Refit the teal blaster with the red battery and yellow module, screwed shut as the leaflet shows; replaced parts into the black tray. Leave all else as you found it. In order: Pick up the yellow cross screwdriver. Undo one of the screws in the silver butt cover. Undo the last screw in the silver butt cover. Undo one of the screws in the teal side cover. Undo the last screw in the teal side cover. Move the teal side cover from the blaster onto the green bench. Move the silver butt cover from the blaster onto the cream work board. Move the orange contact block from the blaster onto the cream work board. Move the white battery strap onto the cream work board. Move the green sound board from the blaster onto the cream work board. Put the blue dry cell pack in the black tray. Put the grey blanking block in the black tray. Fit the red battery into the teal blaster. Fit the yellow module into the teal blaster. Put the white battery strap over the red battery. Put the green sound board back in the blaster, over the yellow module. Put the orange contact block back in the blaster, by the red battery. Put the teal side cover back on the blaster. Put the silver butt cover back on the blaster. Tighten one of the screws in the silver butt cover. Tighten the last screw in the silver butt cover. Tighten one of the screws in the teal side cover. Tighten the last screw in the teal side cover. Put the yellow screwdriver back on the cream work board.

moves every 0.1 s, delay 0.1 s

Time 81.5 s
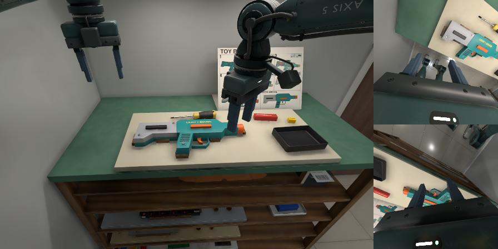C536 R529566339500600500417500444052e583497289 L446546362500600500597500526066e413509296 E500536

R492516514500544500500e489508512
R492517514500544500500e490512513 L500500500
R493516514500544500500e489511512
R493516514501543499500e488510511
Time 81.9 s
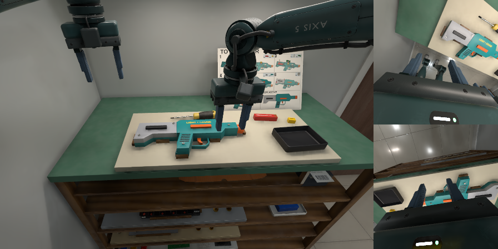C536 R526573345500600499400500505052e578502294 L446547362500600500597500526066e413509296 E500536

R493516514501544499500e489512511
R492517514501544500500e489514512
R493517515500544500500e490515511
R493516514500543500500e487512510
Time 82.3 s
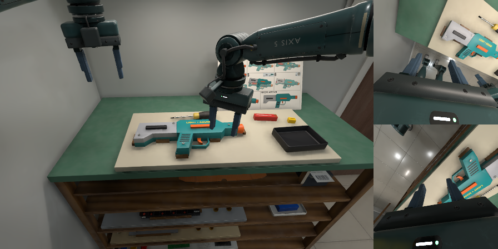C536 R523580352500600500423500564052e573508299 L446546362500600500597500526066e413509296 E500536

R492516514501543500500e488514510
R492516514501543500500e487514510
R493517514500544500500e485513509
R493515514500541500500e487515508
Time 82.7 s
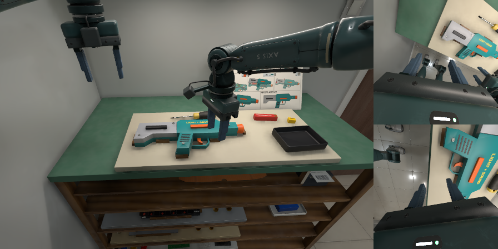C536 R520587357500600500476500597052e567513303 L446546362500600500597500526066e413509296 E500536

R493514513501538500500e488515508
R495511509501529500500
R497507506500519500500
R499503503500509500500
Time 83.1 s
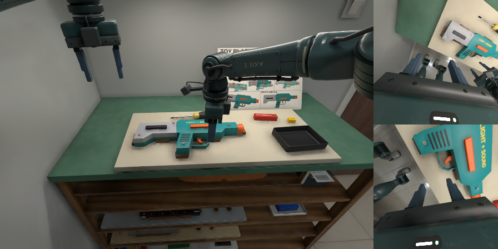C536 R518592362500600500520500598052e563518306 L446546362500600500597500526066e413509296 E500536

hold
R500500500
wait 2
B505496504
B514490510
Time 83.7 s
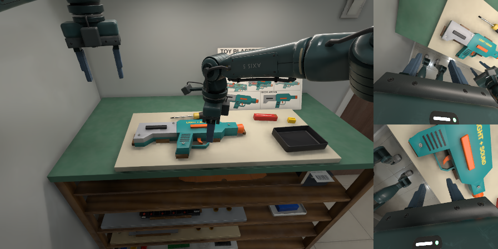C536 R518592362500600500522500598052e563518306 L446546362500600500597500526066e414509296 E500536

B524484517
B533478523
B541473529
B546469533
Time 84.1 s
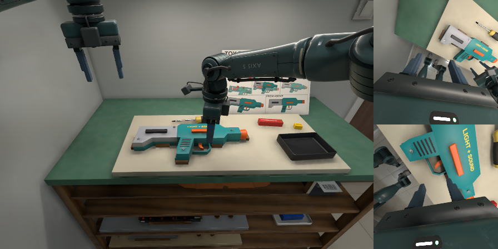C536 R518592362500600500522500598052e563518306 L446546362500600501597500526066e413509296 E500536

B549467535
B550466536
B549467535
B546470533
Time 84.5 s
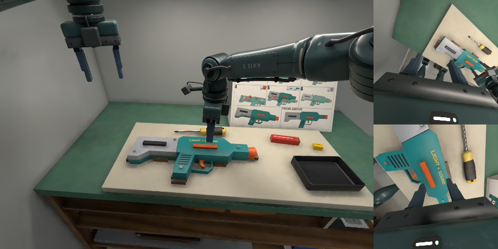C536 R518592362500600500522500598052e563518309 L446546362500600500597500526066e414509298 E500536

B541473529
B534477524
B525483518
B515490512
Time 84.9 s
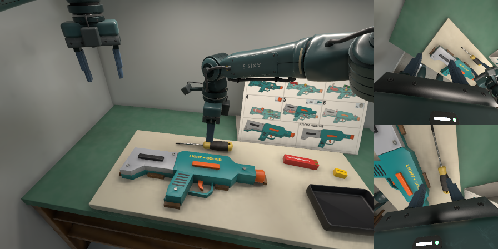C536 R518592362500600500522500598052e563518305 L446546362500600500597500526066e413509296 E500536

hold
hold
hold
hold
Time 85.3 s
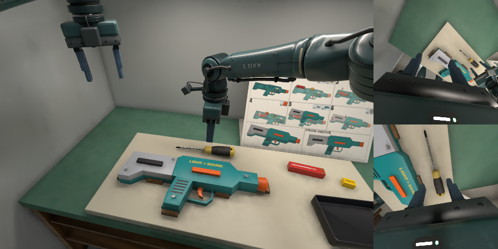C536 R518592362500600500522500598052e563518306 L446546362500600500597500526066e413509296 E500536

hold
hold
hold
E497501
E480508
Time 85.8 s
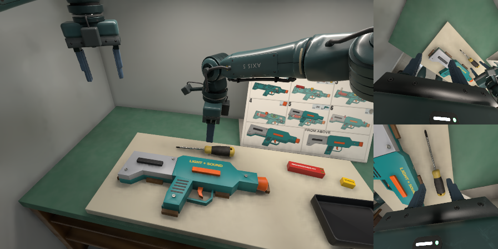C536 R518592362500600500522500598052e563518306 L446546362500600500597500526066e413509296 E500536

E454518
E432526
E429527
E448520
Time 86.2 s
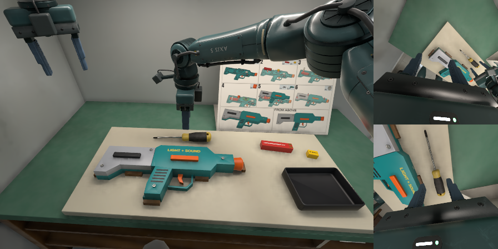C540 R492590364500600500503500600052e547516317 L422545351500600500590500544066e402507280 E489540

hold
hold
hold
hold
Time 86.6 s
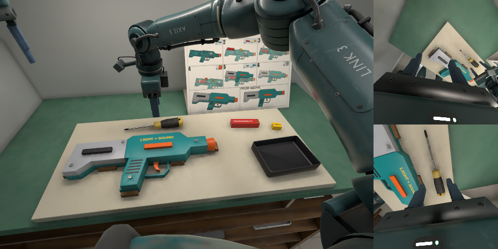C543 R474589362500600500489500599052e534515323 L406544340500600500583500556066e396506267 E481543

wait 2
R500506500
R500512500500499500500
R500520501500498500500
R500524501500498500500
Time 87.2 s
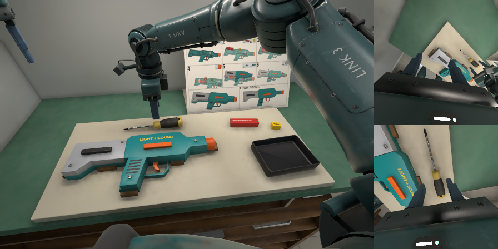C543 R473594363500600500488500599052e534517324 L405544340500600500583500556066e396506267 E481543

R500524501500498500500
R500521501
R500518500
R500517499
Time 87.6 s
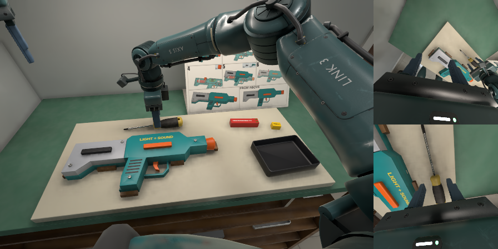C543 R473603363500600500486500599052e533523325 L405544340500600500583500556066e396506266 E481543

R500513500
R500509500
hold
hold
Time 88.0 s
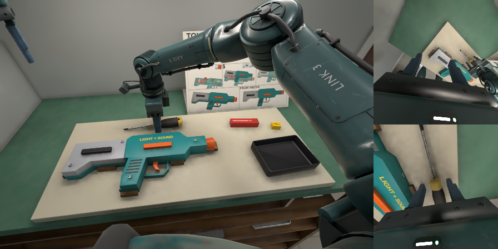C543 R473607363500600500486500599052e532525326 L405544340500600500583500556066e396506266 E481543

hold
R500500500500500500460
R500500500500500500460
R500500500500500500460
R500500500500500500460
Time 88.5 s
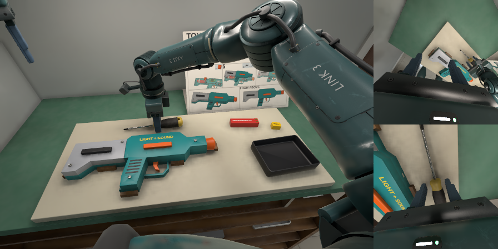C543 R473607363500600500486500599036e532525326 L405544340500600500583500556066e396506267 E481543

hold
hold
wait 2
R500495500
R500489500
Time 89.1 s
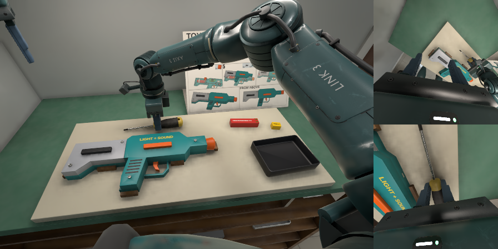C543 R473607363500600500486500599027e532524326 L405544340500600500583500556066e396506266 E481543

R500480501
R500473500500499500500
R500470499500495501500
R500472496499489503500
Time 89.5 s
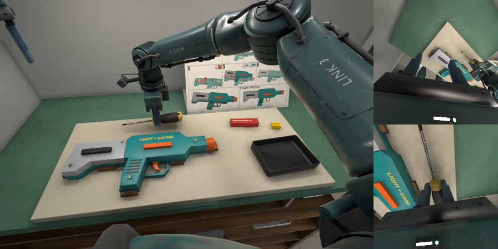C543 R473598363500600500485500599027e534519325 L405544340500600500583500556066e396506266 E481543

R500476493499478505500
R500481490499468508500
R499485488500461510500
R499486487501458511500
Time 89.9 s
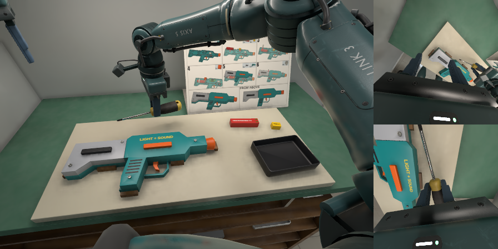C543 R473589359491600498450498587027e543516325 L405544340500600500583500556066e396506267 E481543

R500486486503457511500
R500487486504457512500
R499487486506457513500
R499486486507458513500
